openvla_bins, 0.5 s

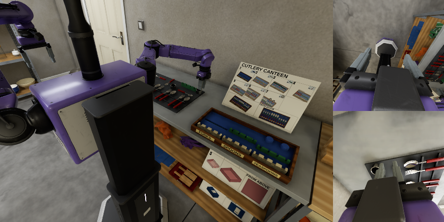R 240 -164 1103, -2 80 60, -67 43 -60, 24. L -627 -245 803, -3 80 60, 67 -43 60, 94. Base. Camera 1486, 3 -80 -60

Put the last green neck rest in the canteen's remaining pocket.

91 90 199 127 128 128 66 128 128 128 128 128 128 255 128 128 128
